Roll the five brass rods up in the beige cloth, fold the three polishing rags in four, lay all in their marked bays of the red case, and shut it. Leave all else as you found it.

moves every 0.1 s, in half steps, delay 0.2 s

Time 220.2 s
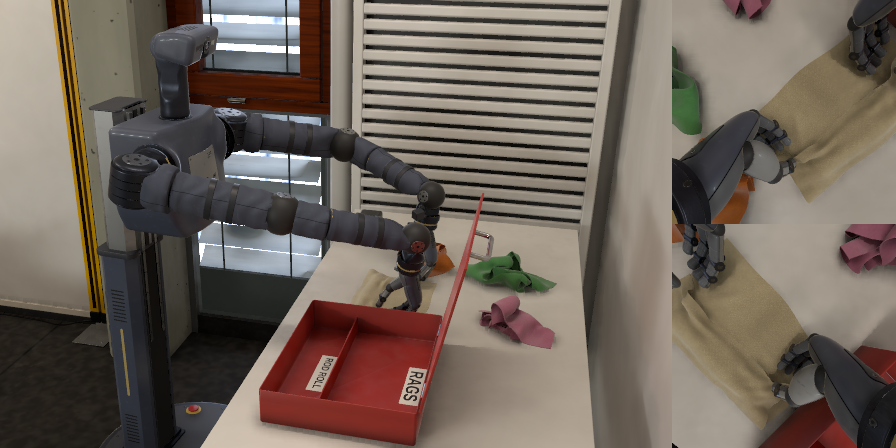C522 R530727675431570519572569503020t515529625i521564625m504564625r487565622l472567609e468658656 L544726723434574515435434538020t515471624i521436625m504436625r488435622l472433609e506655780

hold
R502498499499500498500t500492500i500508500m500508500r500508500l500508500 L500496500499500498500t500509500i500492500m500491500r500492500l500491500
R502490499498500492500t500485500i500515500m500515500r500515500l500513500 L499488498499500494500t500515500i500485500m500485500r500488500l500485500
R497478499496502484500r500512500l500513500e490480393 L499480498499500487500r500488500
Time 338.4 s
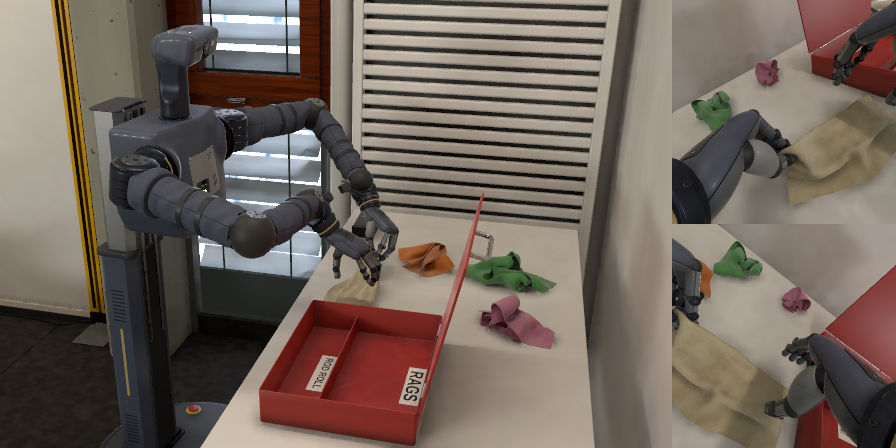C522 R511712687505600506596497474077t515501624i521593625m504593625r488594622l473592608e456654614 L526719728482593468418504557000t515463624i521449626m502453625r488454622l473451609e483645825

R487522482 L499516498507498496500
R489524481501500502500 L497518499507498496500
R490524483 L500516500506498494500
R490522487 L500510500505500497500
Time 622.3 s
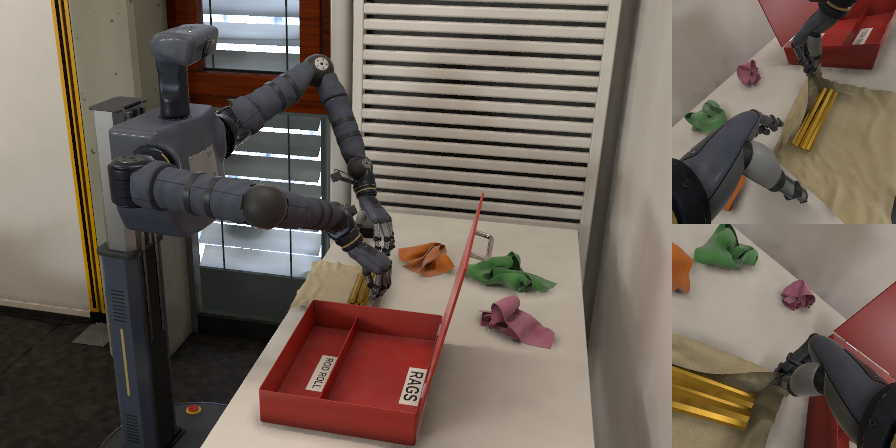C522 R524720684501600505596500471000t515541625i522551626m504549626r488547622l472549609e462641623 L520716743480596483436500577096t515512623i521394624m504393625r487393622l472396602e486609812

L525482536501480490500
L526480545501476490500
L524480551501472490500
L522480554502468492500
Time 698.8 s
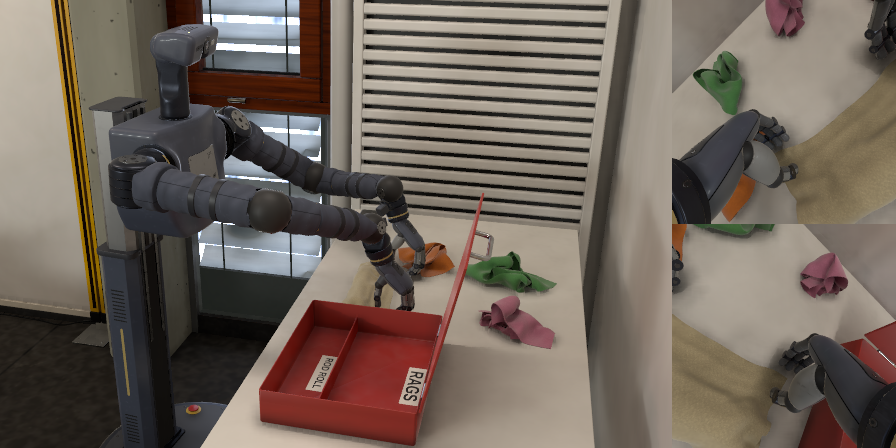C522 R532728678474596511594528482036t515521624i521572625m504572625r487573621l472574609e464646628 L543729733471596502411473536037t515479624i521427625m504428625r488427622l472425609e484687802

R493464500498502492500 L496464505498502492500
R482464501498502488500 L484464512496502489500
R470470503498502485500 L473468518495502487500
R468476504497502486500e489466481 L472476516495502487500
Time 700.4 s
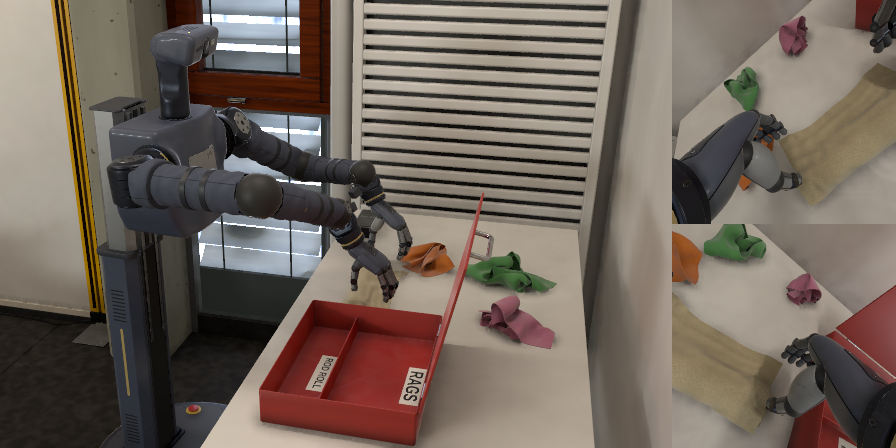C522 R519718680492599508597509478072t515504624i521591626m504590626r487591622l472593608e459634619 L532718739488599495407491537070t515495625i521410626m504411626r488410622l472407608e473683819

R472524507499502489500 L473524509497494490500
R481528506 L481528506500496496500
R487528505499500498500 L489528504499498498500
R494526501 L495526503499498498500
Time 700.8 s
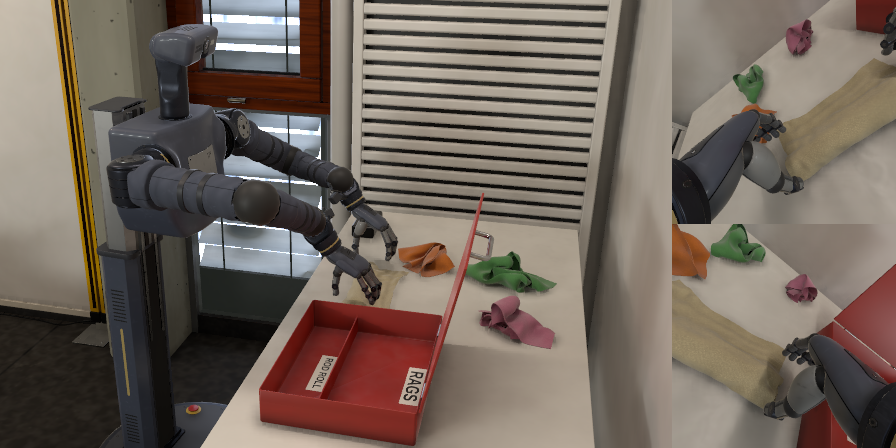C522 R510722683503600507597499476080t515499624i521594626m504594626r487594622l472596607e459638617 L524722742498599490405501532076t515499624i521408625m504408625r488407622l472406607e464681827

R497524499499500498500 L497524502
R499522498 L497520499
R500518500 L500516500
R500516500 L502514499
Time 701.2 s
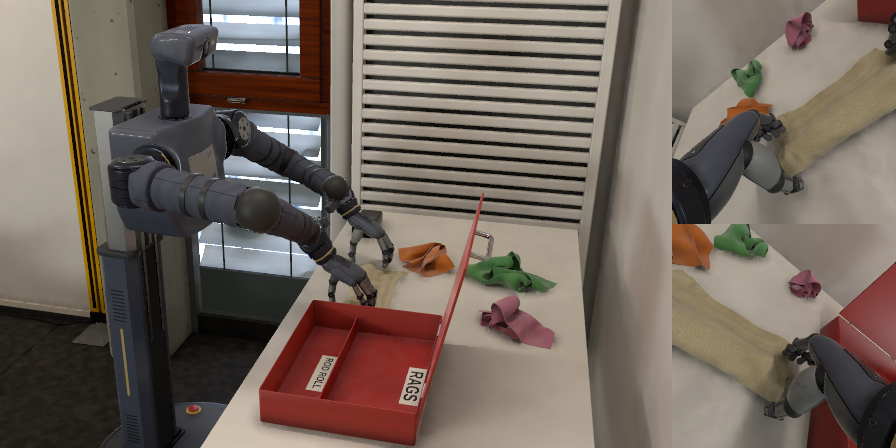C522 R509728683504600507597498476080t515499624i521594626m504594626r487594622l472595607e459642618 L522728743499599490405502530076t515499624i521408625m504408625r488407622l472406607e461683827

R500510500 L500512500
R500506500
L500502500
hold
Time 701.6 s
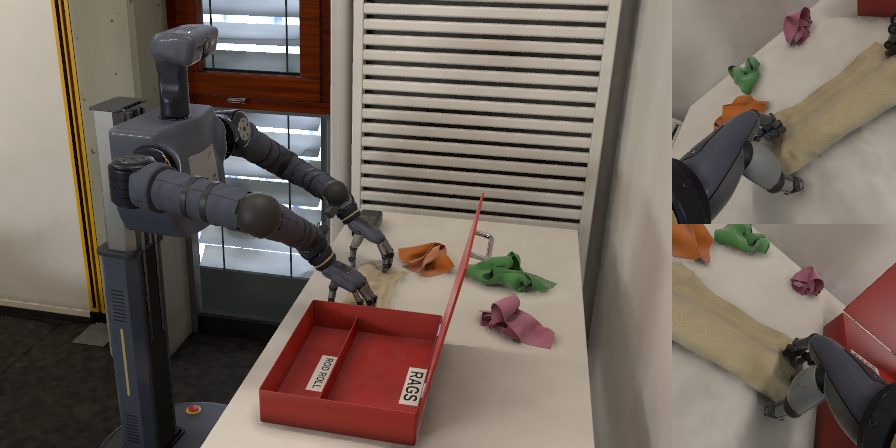C522 R509731683504600507597498476080t515499624i521594626m504594626r487594622l472595607e459645619 L522731743499599490405502530076t515499624i521408625m504408625r488407622l472406607e460684827

hold
Rt500506501i500497500m500496500r500496500l500496502 Lt500496500i500505500m500504500r500504500l500508502
Rt500513501i500489500m500488500r500488500l500489502 Lt500488500i500513500m500512500r500512500l500518502
Rt500513500l500489502 L499500498i500513500m500512500
R500500500i500490500m500488500r500488500l500488500 Lt500489500i500513500m500512500r500512500l500512500e504494502
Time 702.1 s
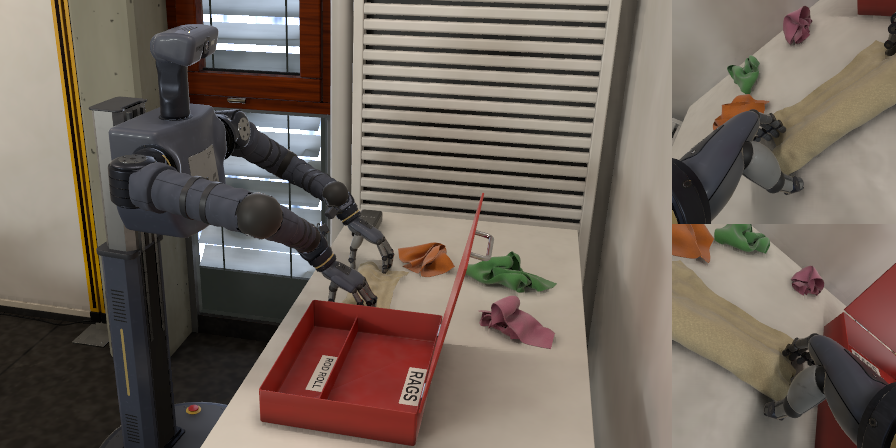C522 R509732683504600506597498476078t515500624i521594626m504593626r487594622l472594607e459645619 L522732743499599490405502530074t515498624i521409625m504409625r488408622l472407608e460684827

Rt500508500i500489500m500488500r500488500l500489500 Lt500490500i500510500m500511500r500511500
Rt500509500i500488500m500493500r500490500l500495500 Lt500490500i500505500m500505500r500505500
Rt500509500i500495500m500494500r500495500l500495500 Lt500497500i500504500m500505500r500505500
Rt500503500i500495500m500497500r500497500 Lt500497500
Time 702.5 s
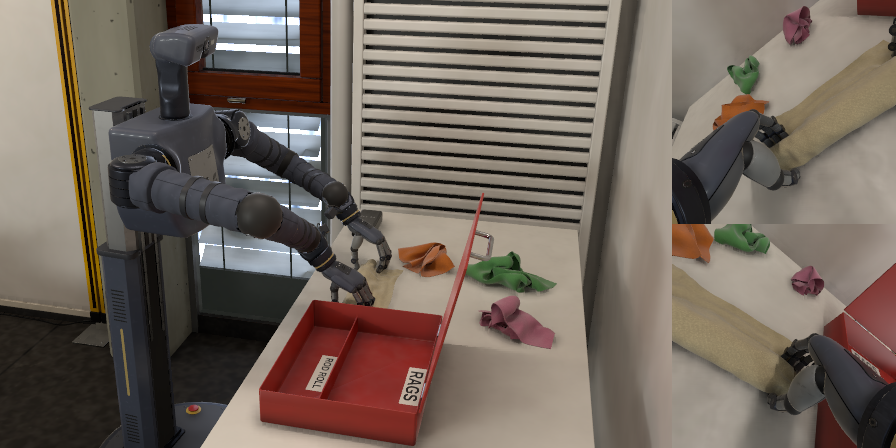C522 R509732683504600507597498476051t515513624i521580626m504578626r487578622l472579609e460645619 L522732743499599490405502530045t515485625i521425625m504424626r488423622l472425609e461683827

Rt500503500 Lt500496499i500503500m500503499r500507500l500505500
R501500502t501509498i500492499m500497499r500493500l500494500 L499500498t501483496i500509498m500505498r500507500l500506500
Rt502520495i500487497m500494498r500493500l500493500 Lt502475493i499514497m500508498r500506500
Rt501519495i500488497m500493498r500493500l500493500 Lt501483496i499510498m500506499r500504500l501503500
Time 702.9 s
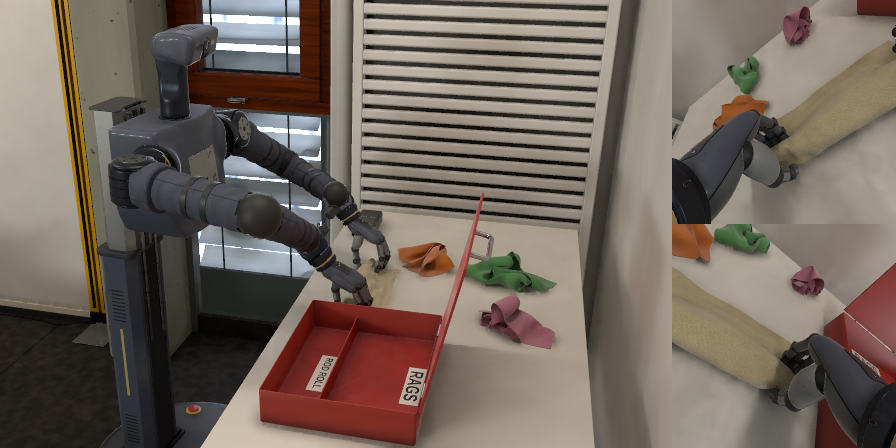C522 R509732683504600507597498476037t515520625i521572626m504572626r487572622l472574609e460645619 L522732743499599490405502530035t515479624i521429625m504428625r488428622l472427609e461683827

R498500501t500508498i500494499m500496499r500496500l500495500 Lt500496500i500503500r500504500l501504500
Rt499498501m500498500r500496500l500496500 Lt499505503m500502501r500505500l500505500
Rt499493503i500502501m500499501r500496500l500496500 Lt499507503r500505500l500505500
Rt499494502i500502501 Lt499506502i500499501l500504500
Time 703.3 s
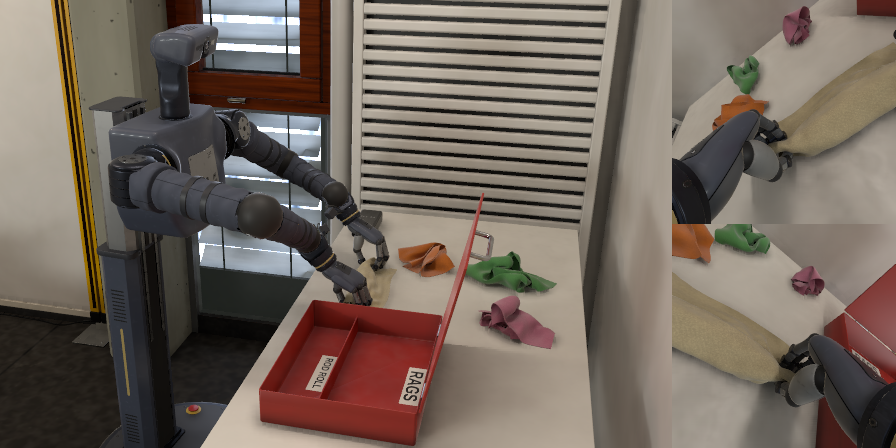C522 R509732684504600507597498476009t516539620i521560623m504565624r487564622l472566609e460645619 L522732742499599490405502530006t516459620i520440623m504435624r488435622l473433609e461683827

Rt500495502r500497500l500498500 Lt500505501m500501500r500503500l500503500
Rl500498500
Lt500503501r500502500l500502500
Rt500499500m500499500r500499500 Lm500500501
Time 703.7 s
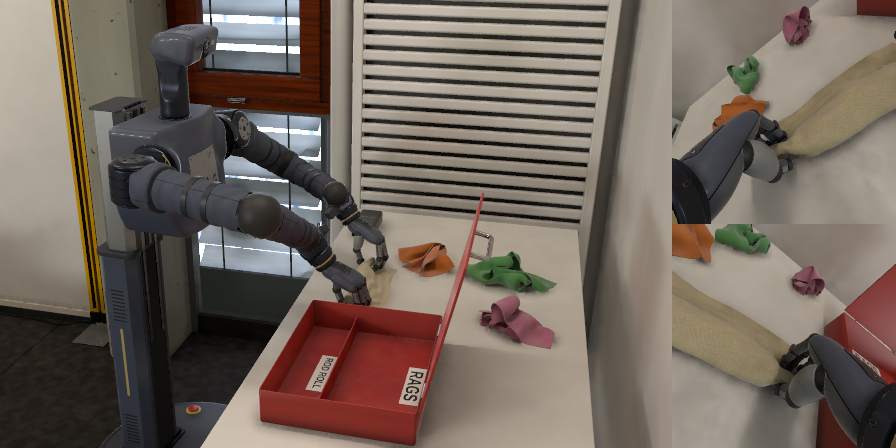C522 R509732684504600507597498476016t515532623i521562624m504565625r487560622l472562609e460645619 L522732742499599490405502530014t515466623i521438624m504437624r488440622l472438609e461683827

Rt500499500 Lt500502501i500499501
Rl501499500
Rt500502500i500498500m500499500 Lt500497500i500502500m500501500
Rt501512497i500493499m500497499 Lt501487497i500508498m500505499r500501500l500501500
Rt502522492i500488496m500494498 Lt502476491i500513495m500508497
Rt503527489i499486495m500492497r500498500l500499500 Lt503473488i499515494m500509497r500502500l500502500
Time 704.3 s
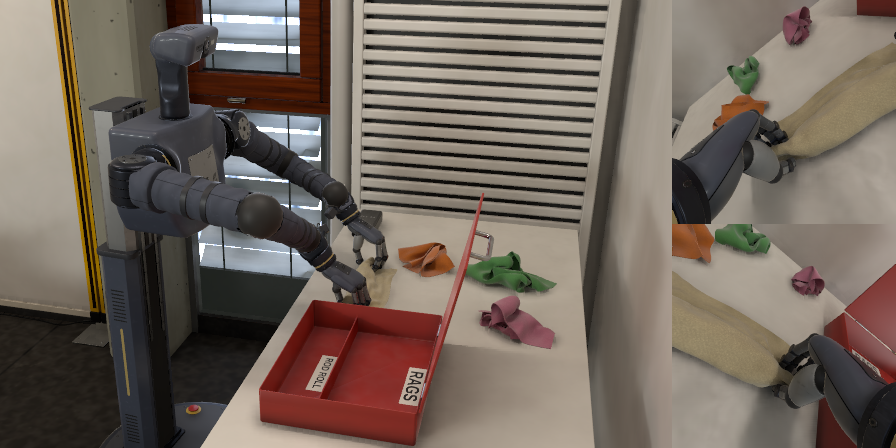C522 R509732684504600507597498476017t515530624i521561625m504563625r487559622l473560609e460645619 L522732742499599490405502530015t515468624i521439625m504438625r488442622l472440609e461683827

R500500500i499489496m500493498l500498500 L499500498i499512495m500507497r500502500l500502500
L499502498t502480491r500502500
Rt502518492i500487496m500494499r500498500l500498500 Li500514495r500502500l500502500
R501500502t502519491i500486495m500494498r500497500l500498500 Lt502480490m501506498
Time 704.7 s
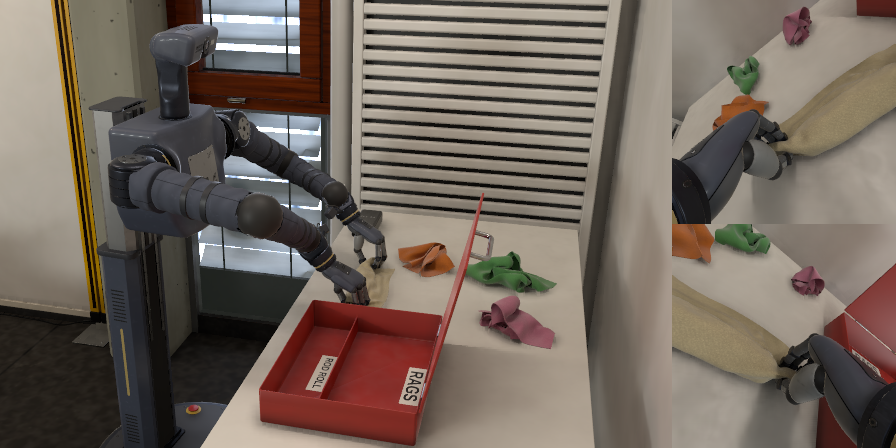C522 R509732684504600507597498476001t516542621i520557624m504558623r487557622l473559609e460645619 L522731742499599490405502530001t516458621i520443624m504443624r488444622l472443609e461684827

Rt502520491m500493498l500498500 Lt502479490i500515495r500502500l500502500
Rt502521491i499485494r500497500l500497500 Lm501507498
Rm501493498 Lt502478490r500502500
Rt502522490i498484494m501492497r500498500l500498500 Li498516494m500507497l500501500
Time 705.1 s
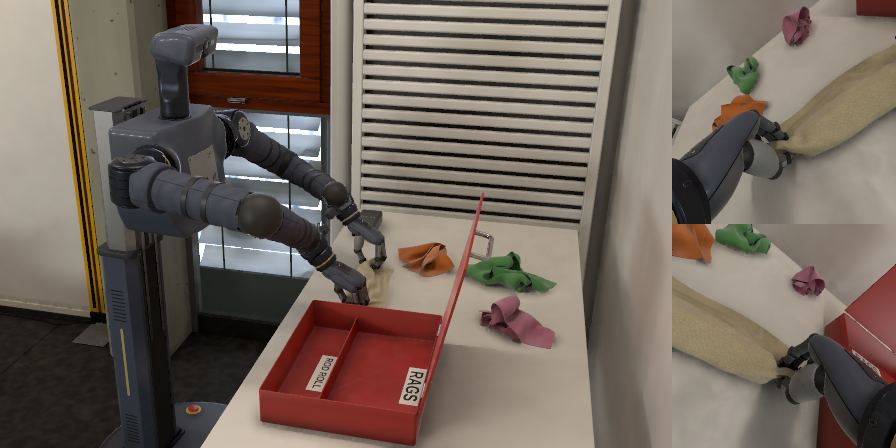C522 R509732684504600506597498476000t516542621i521556625m504557624r487554622l473556609e460645619 L522732742499599490405502530000t517458622i522443625m505444624r488446622l472445609e461684827

Lt502477489m500507497l500502500
R500502500i498483493r500498500l500499500 Lm500508497r500501500
Rt502523489i500482493m500492497l500499500 Li498517493r500501500
Lt502476489
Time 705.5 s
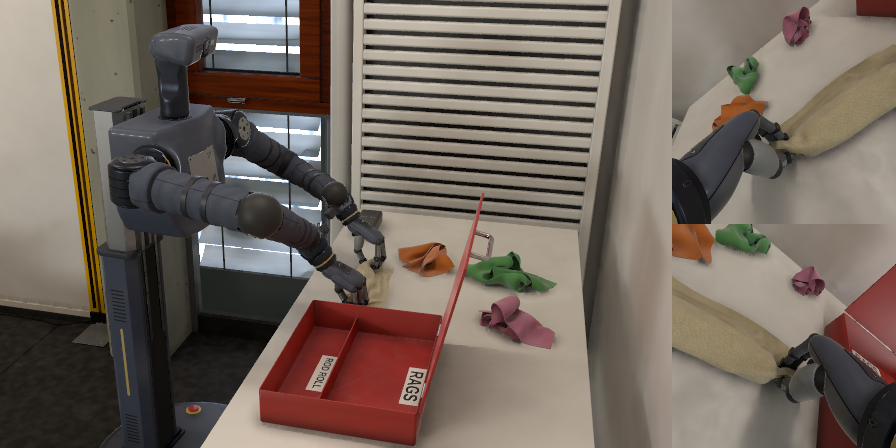C522 R509732684504600507597498476000t516542622i520557625m505557624r487552622l472554609e460645619 L522732742499599489405502530000t517458622i521443625m505445624r488448622l472446609e461684827

Rl500499500 Lr500501500
Rt502524489m500491497r500499500l500499500 L500502500m500507497l500501500
Rm500491496 Lt503476488i501518493r500501500
Ri497482493l500499500 Lm500508497
Rt502525488m501490496r500499500l500499500
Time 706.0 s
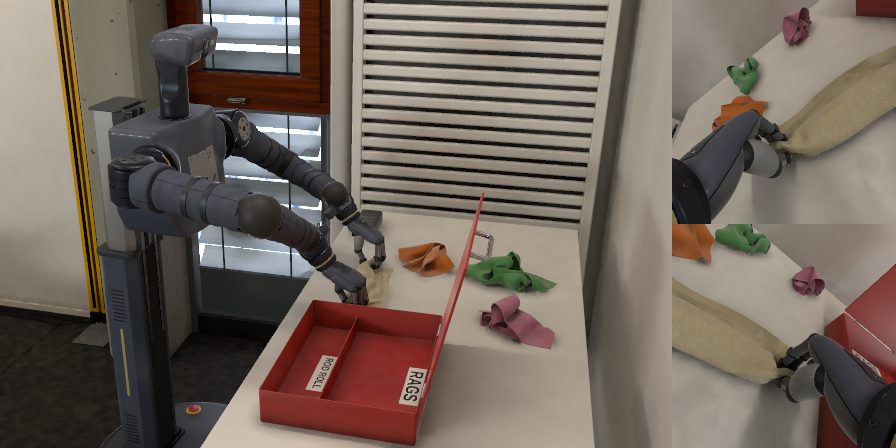C522 R509732684504600506597498476000t517541622i523556626m504557625r487551622l472553609e460645620 L522732742499599489405502530000t516458622i519443625m504445625r488449622l472447609e461684827

Lt502475488r500501500
Rl500499500 Li497518493l500501500
Ri496481492r500499500l500499500 Lm501508496
hold
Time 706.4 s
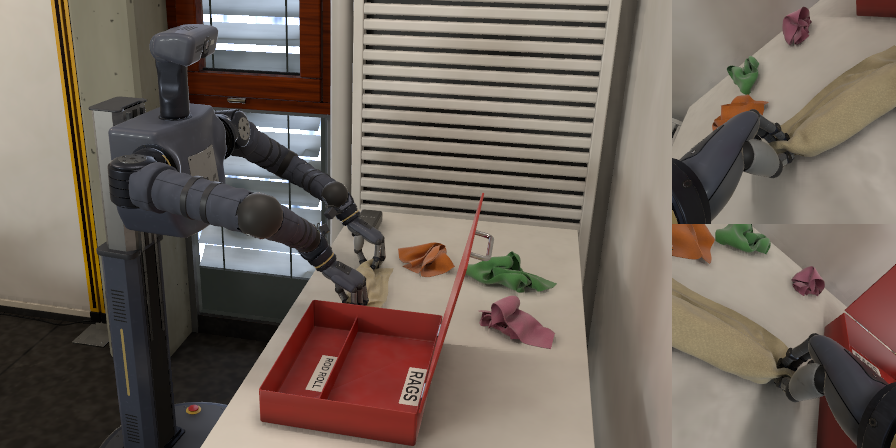C522 R509732684504600506597498476000t517541623i523555626m504556626r487549622l472552609e460645620 L522732742499599490405502530000t518459623i523443625m504446625r488450622l472448609e461684827

Lt502474487i500519492r500501500
Rt503526487l500499500 Lm500508496
hold
hold
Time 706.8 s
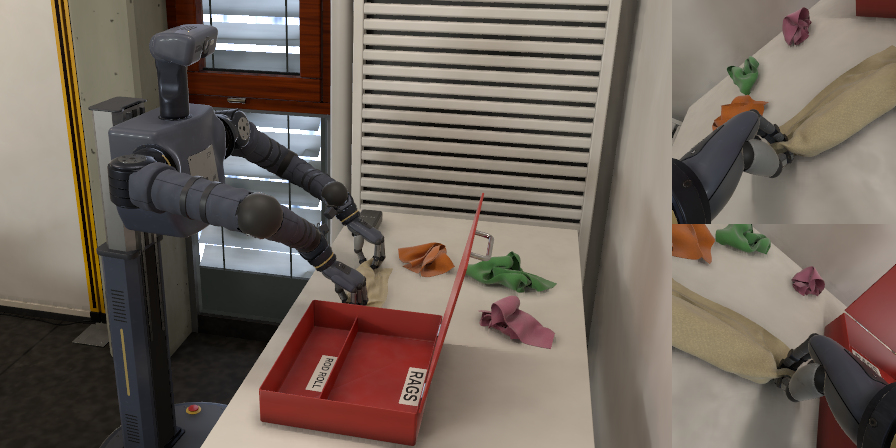C522 R509732684504600507597498476000t516541623i520556626m504555625r487549622l472551609e460645620 L522731742499599489405502530000t517459623i520443626m505446625r488451622l472449609e461684827

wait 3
R500500500
R500498500 L501500497
R501496502 L501498497
R501494502 L499494498
R501492502 L499492498
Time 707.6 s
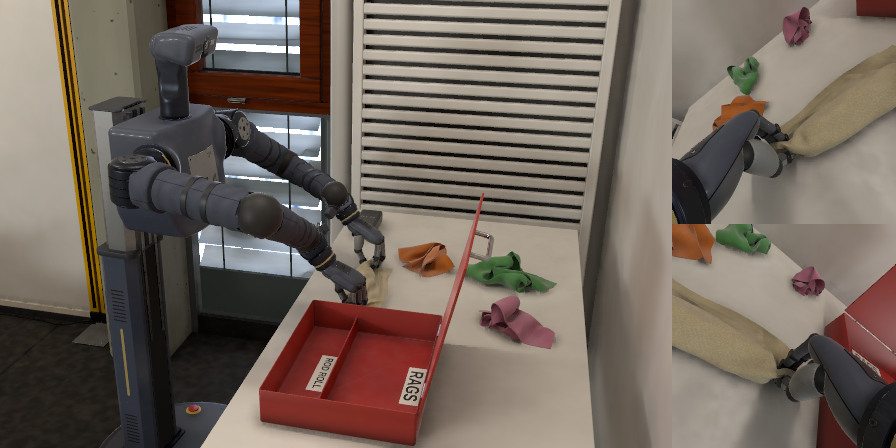C522 R509731684504600506597498476000t516541623i520556626m504555625r487548622l472550609e460645620 L522731742499599490405502530000t517459623i521444626m504447625r488451622l472449609e461684826

R501490502m500491496 L501490497
R501488502 L501490497
R501490502 L499490498
R501490502t503527487i500480491r500499500 L499490498
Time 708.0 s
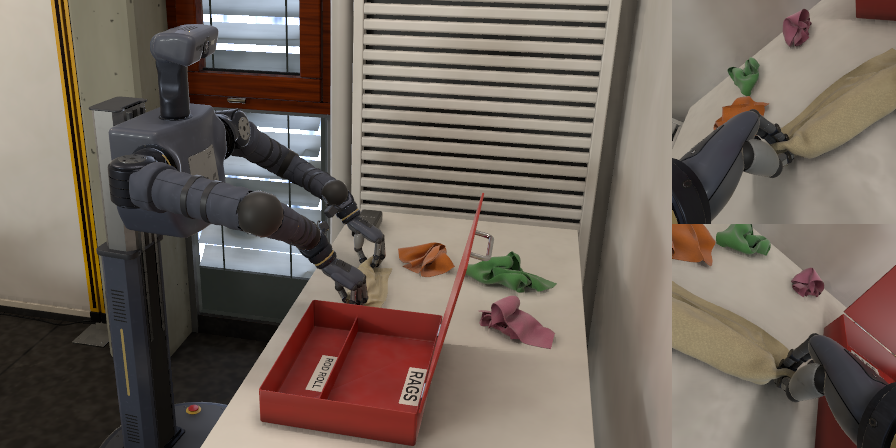C522 R509730684504600506597498476000t516541623i520556626m504554625r487548622l472550609e460644620 L522730742499599490405502530000t517459623i521444626m504447625r488451622l472449609e461684826

R499488503 L501490497
R498488501 L501488497
R498488501 L499488498l501501500
R498486501 L499486498
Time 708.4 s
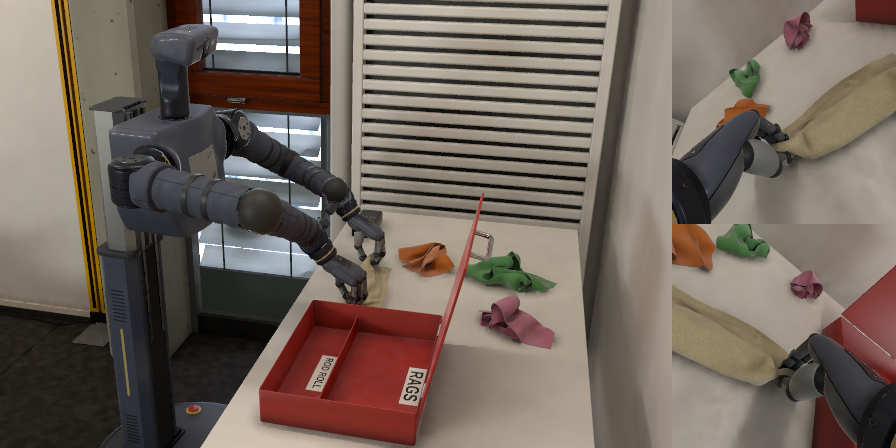C522 R509728685504600506597498476000t515542623i516557626m503553625r487548622l472550609e460643620 L522728741499599490405502530000t517459623i521444626m504447625r488451622l472449609e462683826

R499484503 L499486498
R500484500i503478491 L500486500
R500484500 L500484500
R498486501 L499484498
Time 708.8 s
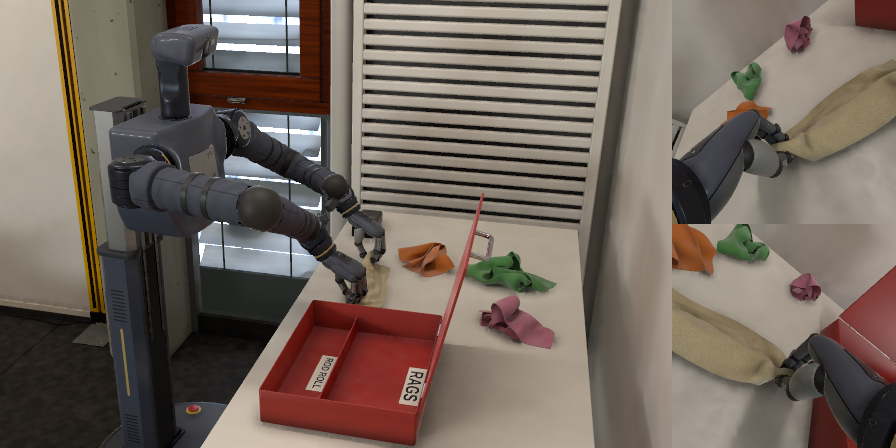C522 R509725685504600506597498476000t516542623i516557626m503552625r487548622l472550609e460641619 L522725741499599490405502530000t517459623i522444626m504447625r488451622l473450609e463683826

R498490501m501494497l501499500 L500488500
Ri493479491 L500492500
hold
hold
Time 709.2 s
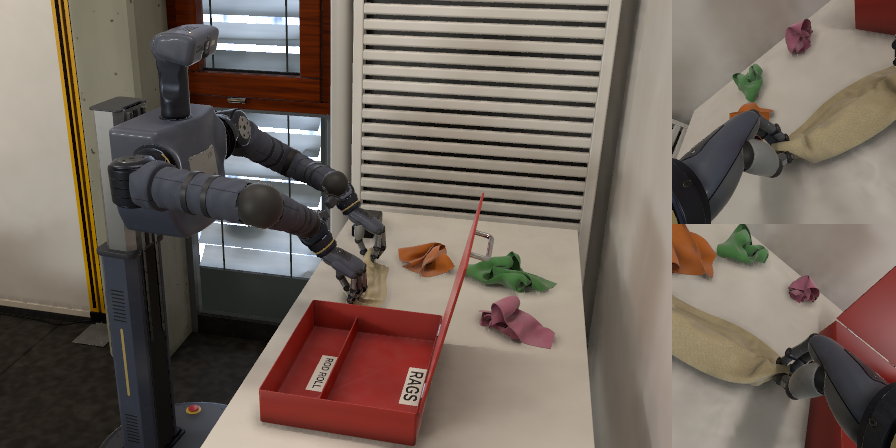C522 R509723685504600506597498476000t519544622i527556627m504550624r487548622l472550609e460639619 L522723741499599490405502530000t517459623i522443626m504447625r488451622l473450609e463682826

hold
hold
hold
hold
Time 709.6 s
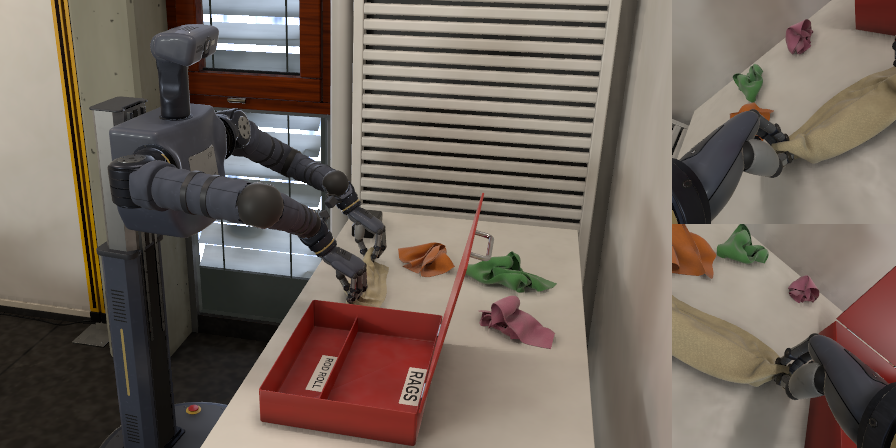C522 R509723686504600506597498476000t519544622i528555627m504550624r487548622l473549609e460639619 L522723741499599490405502530000t517459623i522443626m504447625r488451622l473450609e464682826

hold
R497492499 L498492501
R497488499 L498490501
R498484501 L499486498
R498482501 L499482498
R499482498 L498480501
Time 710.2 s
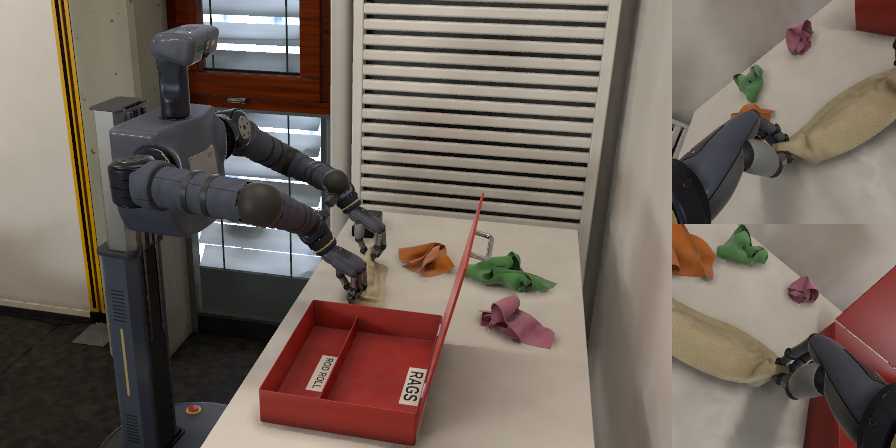C522 R509722686504600506597498476000t519544622i528555627m504550624r487548622l473549609e460639619 L522722741499599490405502530000t517459623i522443626m504447625r488451622l473450609e464682826

R499482498 L498480501
R497482499 L498482501
R497482499 L498482501
R498484501 L498484501
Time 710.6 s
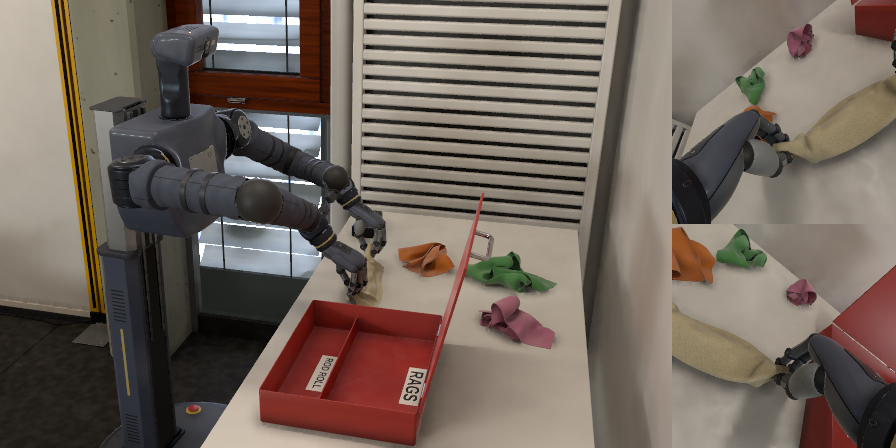C522 R509719686504600506597498476000t519544622i528555627m504550624r487548622l473549609e459637619 L522719740499599490405502530000t517459623i522443626m504447625r488451622l473450609e465681826

R498488501 L497486499
R497492499
hold
hold
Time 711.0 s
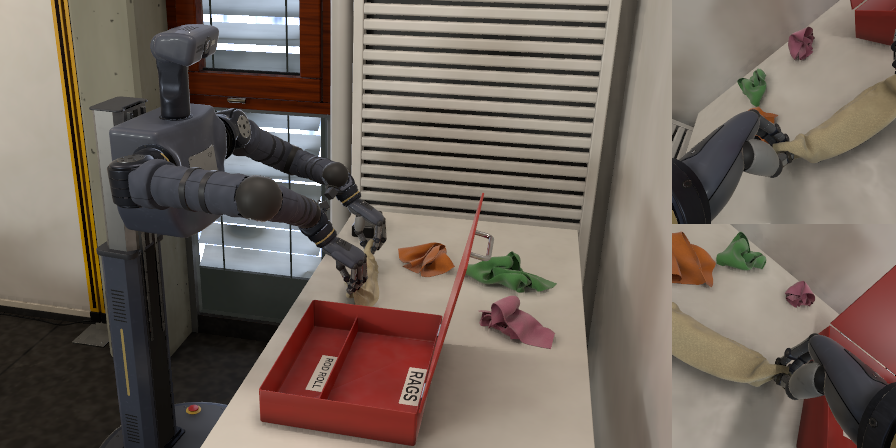C522 R509717686504600506597498476000t519544622i528555627m504550624r487548622l473549609e459635619 L522717740499599490405502530000t517459623i522443626m504447625r488451622l473450609e465680826

hold
hold
hold
hold
hold
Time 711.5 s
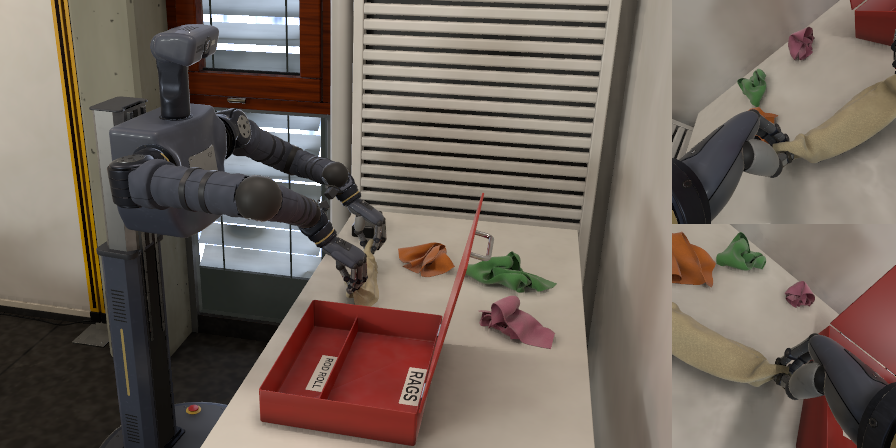C522 R509717686504600506597498476000t519544622i528555627m504550624r487548622l473549609e459635619 L522717740499599490405502530000t517459623i522443626m504447625r488451622l473450609e465680826

R499488498 L500488500
R499478498 L500480500
R497470499 L497470499
R496464498e495472499 L496464498
R497460495e493468495 L496460498
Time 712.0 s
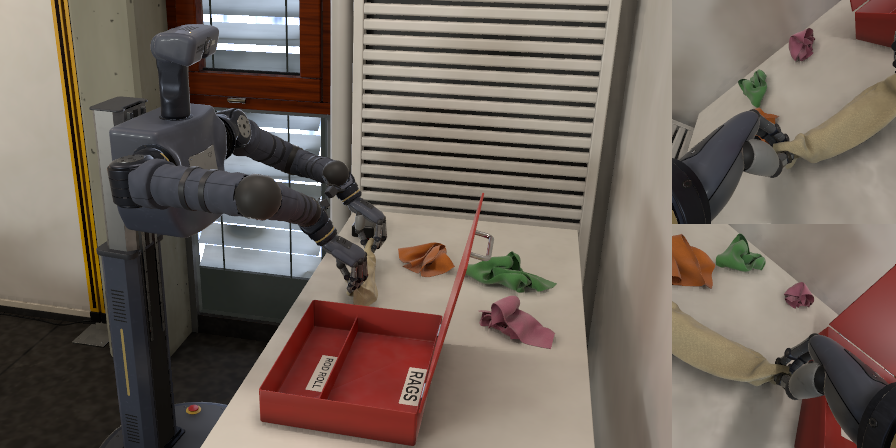C522 R509715686504600506597498476000t519544622i528555627m504550624r487548622l473549609e459634618 L522715740499599490405502530000t517459623i522443626m504447625r488451622l473450609e466680826

R496460493 L497458495
R495460491 L498460492
R494460490 L495460491
R494456485 L492456486
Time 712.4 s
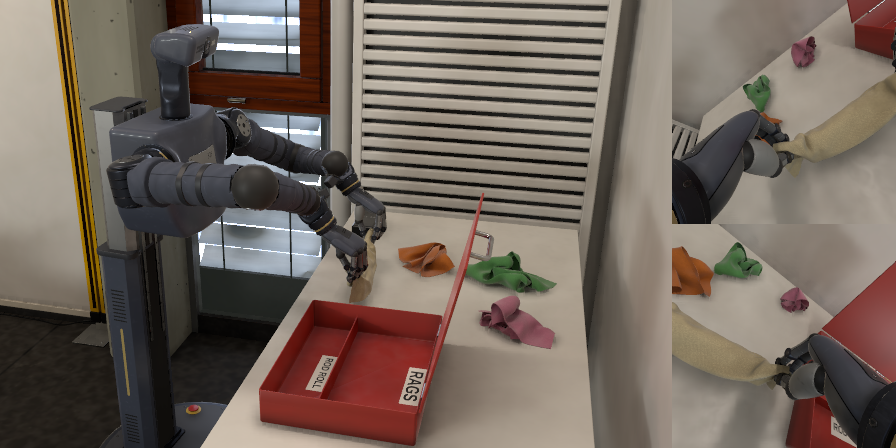C522 R509708685504600506597498476000t519544622i528555627m504550624r487548622l473549609e457628617 L522708739499599490405502530000t517459623i522443626m504447625r488451622l473450609e468679825

R491454480 L491454480500502500500
R489454472 L489454472
R487456466 L486456467498502501500
R484464463 L485464462
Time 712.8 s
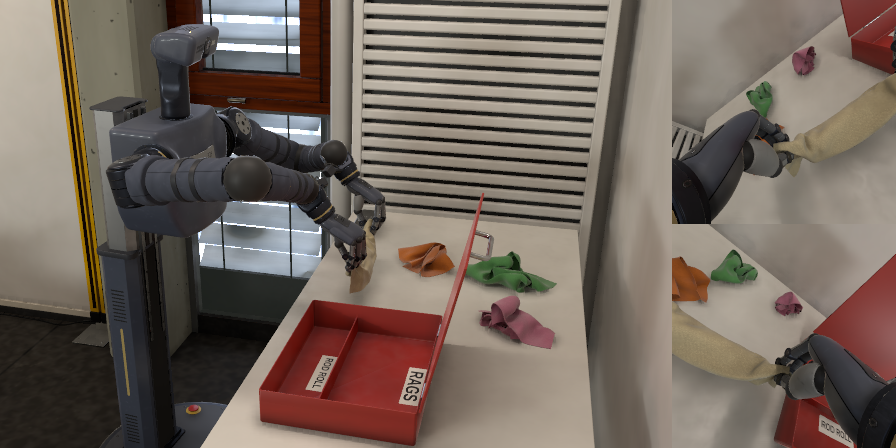C522 R508699682504600506597498476000t519544622i528555627m504550624r487548622l473549609e454623613 L521699736499599490405502531000t517459623i522443626m504447625r488451622l473450609e473679821

R484474461 L485474462500502500500
R482482457 L483482459499504498500
R483488454 L483486454
R482490448 L483488450500504500500
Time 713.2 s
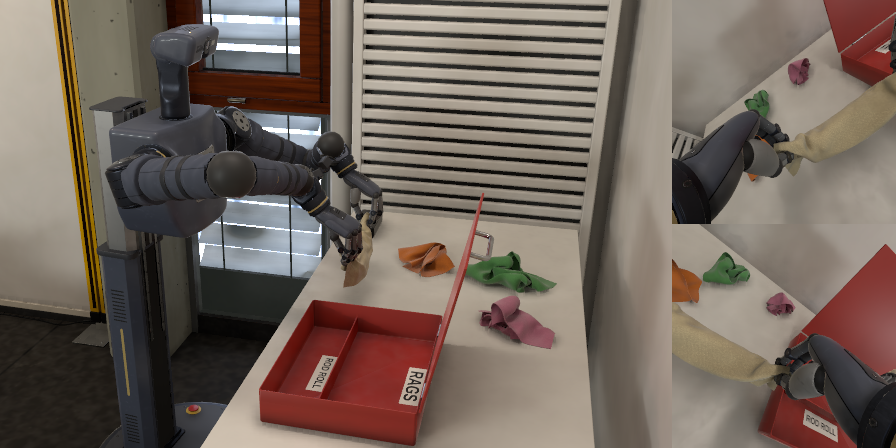C522 R505692674504600506597498476000t519544622i528555627m504550624r487548622l473549609e447619606 L518692728499599489405502532000t517459623i522443626m504447625r488451622l473450609e480681813

R480490445 L481490446498504501500
R480490440500502500500e448494461 L479492443498504501500
R479492438e442494459 L479492438500504500500
R478492437 L480490437500504500500
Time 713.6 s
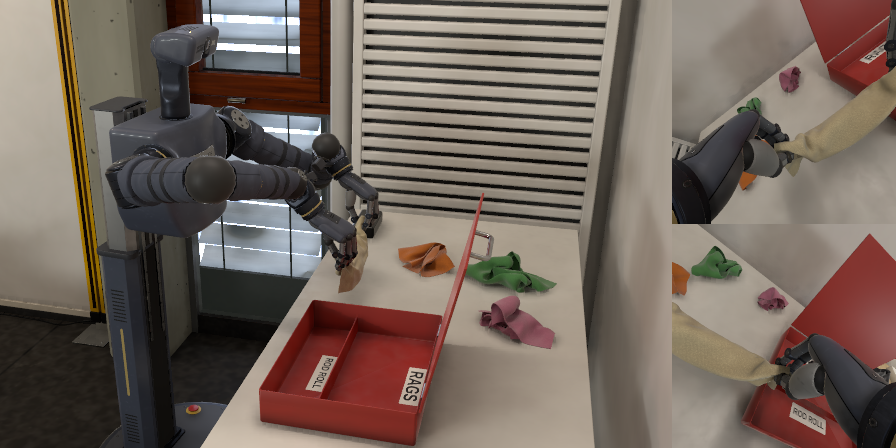C522 R501691663504600506597498476000t519544622i528555627m504550624r487548622l473549609e437619597 L515691717498599489406502535000t517459623i522443626m504447625r488451622l473450609e486684801

R478492437 L478492437498504501500
R478494437 L478494437497504499500
R477494439 L479494438499504498500
R477492439 L480494440500504500500
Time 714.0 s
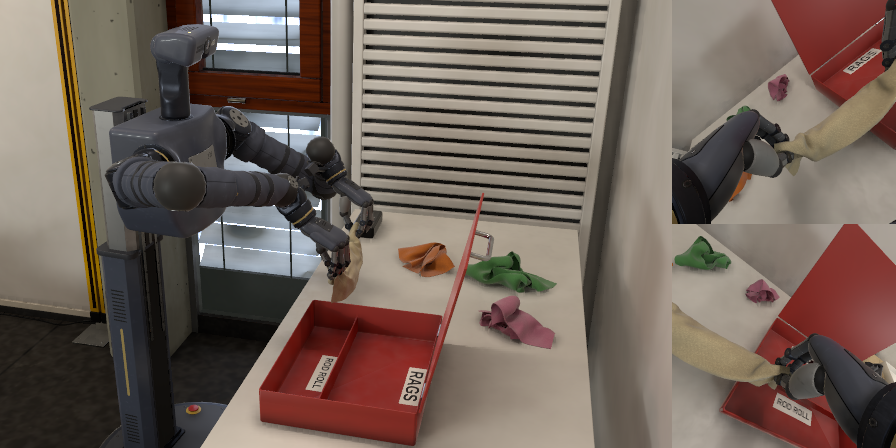C522 R497690649504600506597498475000t519544622i528555627m504550624r487548622l473549609e424619589 L510690703497599489407502538000t517459623i522443626m504447625r488451622l473450609e491687786

R478494441 L481494442498504501500
R479496443e437508478 L479494443498504501500
R479496443e440508484 L480496445497504499500
R478496441 L480496445497504499500
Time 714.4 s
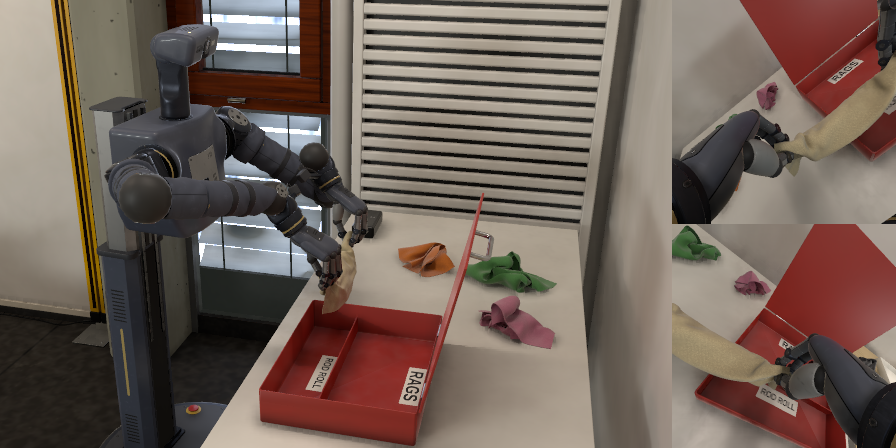C522 R492689635504600506597498475000t519544622i528555627m504550624r487548622l473549609e410622582 L506690690497599488409502540000t517459623i522443626m504447625r488451622l473450609e494687772

R478496441 L479496443500504500500e504490447
R480496440 L478498441500504500500e508482449
R478498441 L478498441497504499500e514472460
R477500444500502500500 L480498445e520458466
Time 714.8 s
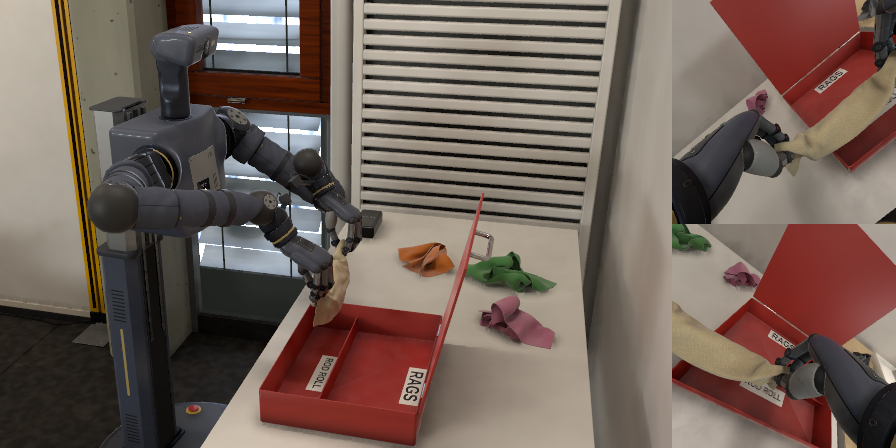C522 R488690622504600506597498475000t519544622i528555627m504550624r487548622l473549609e397625579 L502690677497599488410502543000t517459623i522443626m504447625r488451622l473450609e494686760

R481498446 L481498446498504501500e522450467
R481498451 L481498451498504501500e519454468
R480500454 L483498454498504501500e512462468
R482500457 L485500458498504501500e507466473
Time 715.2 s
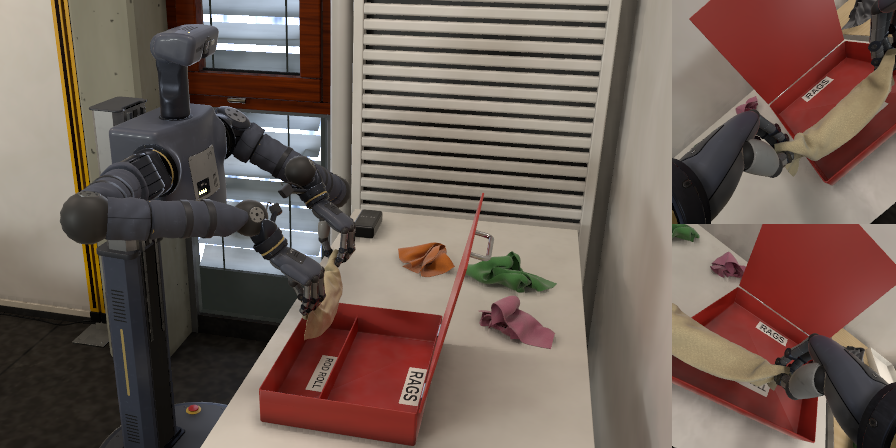C522 R483690609504600506597498474000t519544622i528555627m504550624r487548622l473549609e385630578 L497691664496599488411502546000t517458623i522443626m504447625r488451622l473450609e498678751

R484500461e469522502 L485500462e502476471
R486504467 L487504468497502499500
R486508471 L487508473
R488510475 L488512475
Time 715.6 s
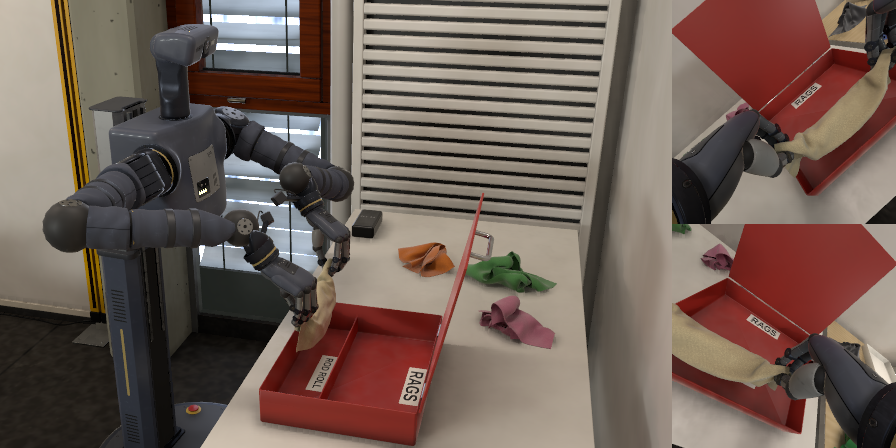C522 R480691599504600506597498474000t519544622i528555627m504550624r487548622l473549609e377634578 L494692654496599488412502548000t517458623i522443626m504447625r488451622l473450609e499671744

R488516475 L489518476
R489522476 L488522479498502501500
R491522480 L490522483
R493518488 L493518488
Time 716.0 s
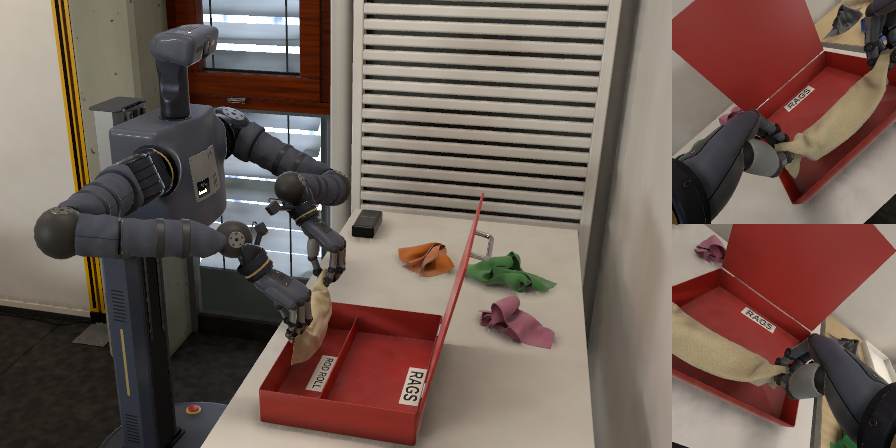C522 R477695593504600506597498474000t519544622i528555627m504550624r487548622l473549609e373637578 L491695647496599487413503548000t517458623i522443626m504447625r488451622l473450609e497673739

R494510494 L496512493
R496502498 L497502499
hold
hold
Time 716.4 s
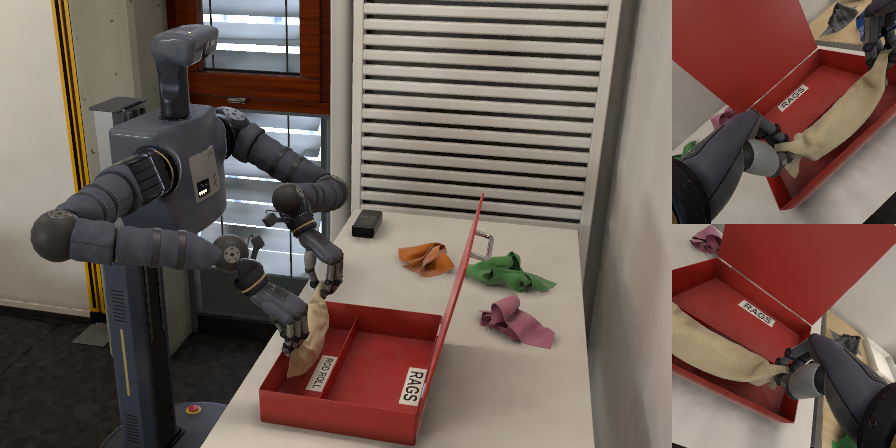C522 R476700589504600506597498474000t519544622i528555627m504550624r487548622l473549609e372638578 L490701644495599487413502549000t517458623i522443626m504447625r488451622l473450609e495675737

hold
hold
hold
hold
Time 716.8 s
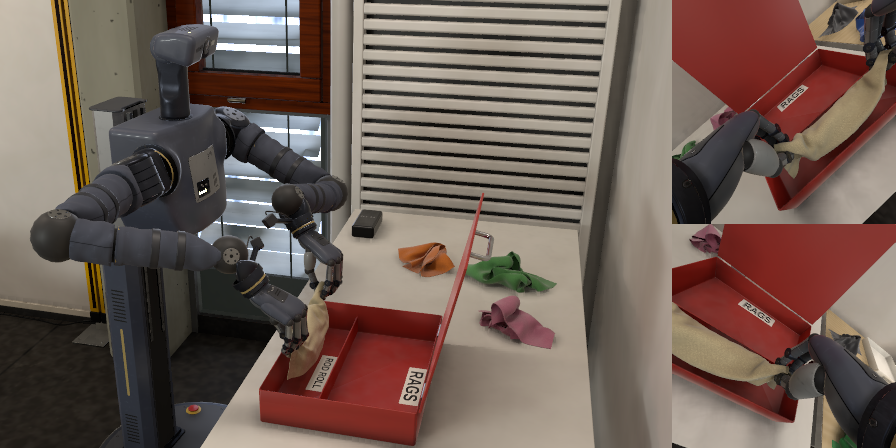C522 R476701589504600506597498474000t519544622i528555627m504550624r487548622l473549609e372639578 L490701644495599487413502549000t517458623i522443626m504447625r488451622l473450609e495675737

hold
hold
hold
hold
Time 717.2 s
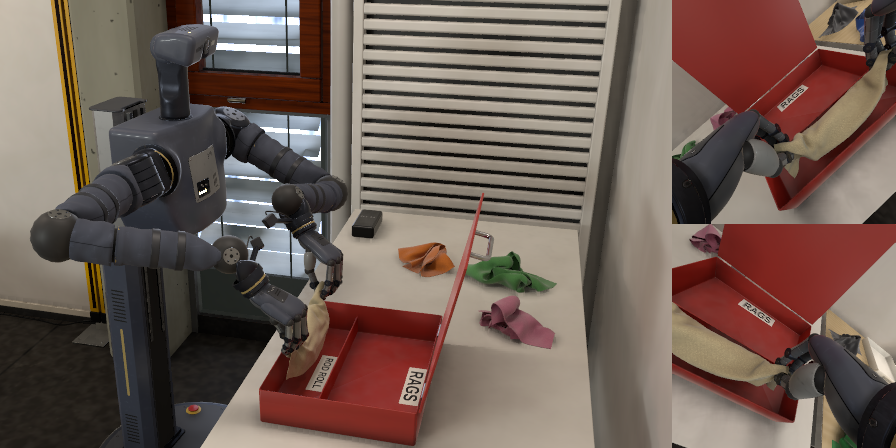C522 R476701589504600506597498474000t519544622i528555627m504550624r487548622l473549609e372639578 L490701644495599487413502549000t517458623i522443626m504447625r488451622l473450609e495675737

hold
hold
hold
hold
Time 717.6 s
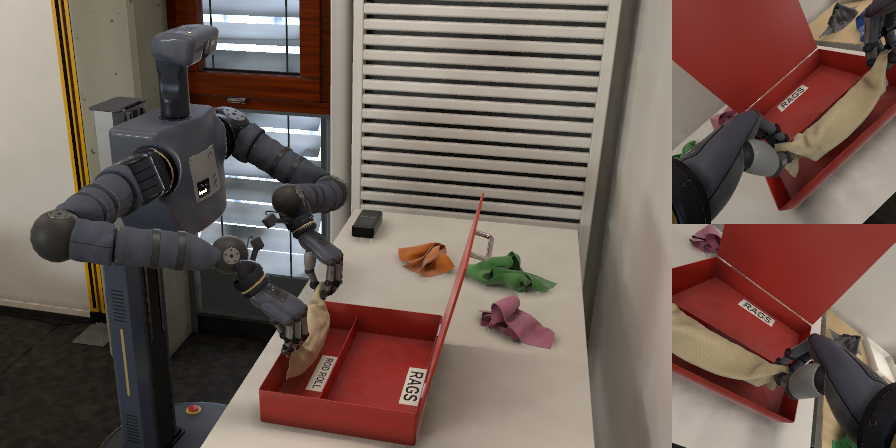C522 R476701589504600506597498474000t519544622i528555627m504550624r487548622l473549609e372639578 L490701644495599487413502549000t517458623i522443626m504447625r488451622l473450609e495675737

hold
hold
hold
hold
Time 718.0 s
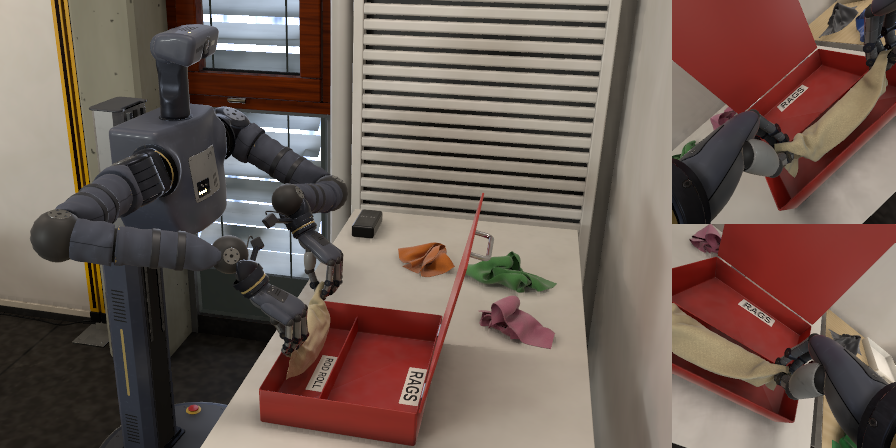C522 R476701589504600506597498474000t519544622i528555627m504550624r487548622l473549609e372639578 L490701644495599487413502549000t517458623i522443626m504447625r488451622l473450609e495675737

hold
hold
hold
hold
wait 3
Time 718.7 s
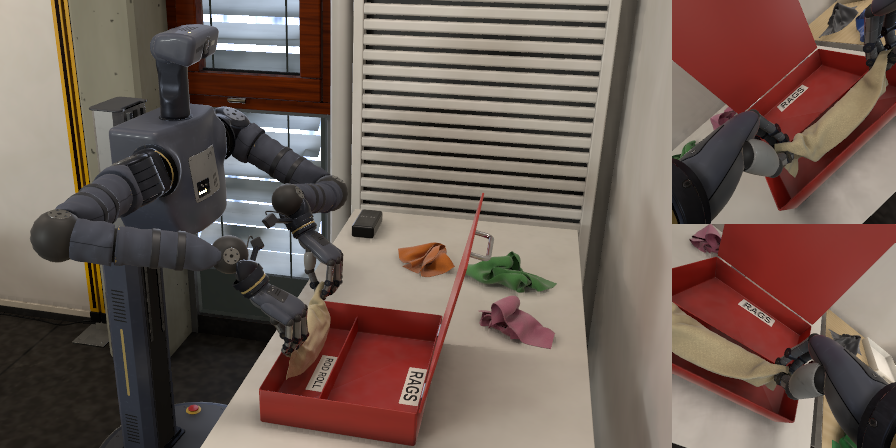C522 R476701589504600506597498474000t519544622i528555627m504550624r487548622l473549609e372639578 L490701644495599487413502549000t517458623i522443626m504447625r488451622l473450609e495675737

hold
hold
hold
hold
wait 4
